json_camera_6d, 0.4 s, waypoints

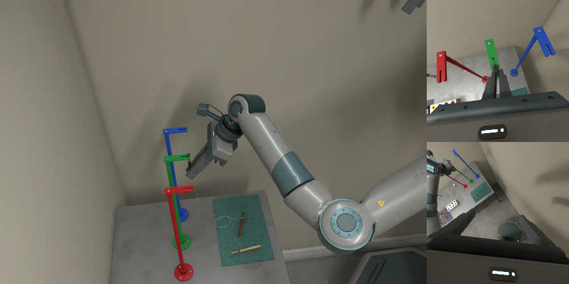R 516 -354 1012, -38 68 63, 56 -37 74, 128. L -60 82 1081, -53 62 58, -1 -69 72, 8. Camera 1137, -4 -73 -69
{"right": {"position": [0.516, -0.354, 1.012], "rotation": [-0.739, -0.628, 0.244, 0.560, -0.371, 0.741], "gripper": 0.128}, "left": {"position": [-0.060, 0.082, 1.081], "rotation": [-0.845, -0.380, -0.376, -0.012, -0.689, 0.724], "gripper": 0.008}}

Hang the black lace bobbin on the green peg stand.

{"right": {"position": [0.516, -0.354, 1.012], "rotation": [-0.739, -0.629, 0.243, 0.559, -0.370, 0.742], "gripper": 0.128}, "left": {"position": [-0.071, 0.085, 1.082], "rotation": [-0.844, -0.381, -0.378, -0.012, -0.690, 0.724], "gripper": 0.000}}
